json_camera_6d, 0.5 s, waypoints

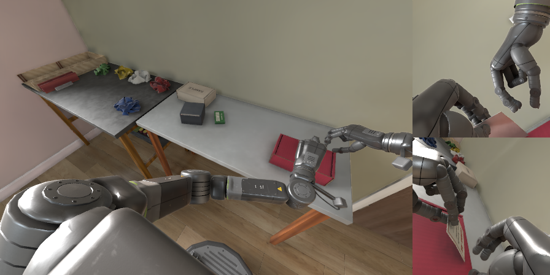R 478 32 575, -16 43 89, -53 -80 29, 20, tips 15 29 124, 23 65 126, 6 64 125, -10 40 66, -21 39 59. L 393 35 563, 46 -21 86, -24 90 35, 0, tips 14 -41 123, 23 -51 126, 6 -53 124, -10 -42 56, -22 -42 51. Base. Head 31 45. Camera 1378, -3 -68 -74
{"right": {"position": [0.478, 0.032, 0.575], "rotation": [-0.834, 0.421, -0.356, -0.528, -0.798, 0.290], "gripper": 0.020, "thumb": [0.015, 0.029, 0.124], "index": [0.023, 0.065, 0.126], "middle": [0.006, 0.064, 0.125], "ring": [-0.010, 0.040, 0.066], "little": [-0.021, 0.039, 0.059]}, "left": {"position": [0.393, 0.035, 0.563], "rotation": [0.852, 0.372, -0.368, -0.243, 0.904, 0.352], "gripper": 0.000, "thumb": [0.014, -0.041, 0.123], "index": [0.023, -0.051, 0.126], "middle": [0.006, -0.053, 0.124], "ring": [-0.010, -0.042, 0.056], "little": [-0.022, -0.042, 0.051]}, "base": [0.000, 0.000, 0.000], "head": [0.547, 0.790]}

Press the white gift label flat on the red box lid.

{"right": {"position": [0.477, 0.032, 0.576], "rotation": [-0.834, 0.422, -0.356, -0.528, -0.798, 0.291], "gripper": 0.020, "thumb": [0.015, 0.029, 0.125], "index": [0.024, 0.064, 0.125], "middle": [0.006, 0.064, 0.125], "ring": [-0.010, 0.040, 0.066], "little": [-0.021, 0.039, 0.059]}, "left": {"position": [0.385, 0.067, 0.580], "rotation": [0.853, 0.371, -0.366, -0.242, 0.904, 0.352], "gripper": 0.000, "thumb": [0.016, -0.053, 0.118], "index": [0.021, -0.041, 0.122], "middle": [0.006, -0.048, 0.122], "ring": [-0.010, -0.043, 0.056], "little": [-0.021, -0.041, 0.052]}, "base": [0.000, 0.000, 0.000], "head": [0.546, 0.790]}
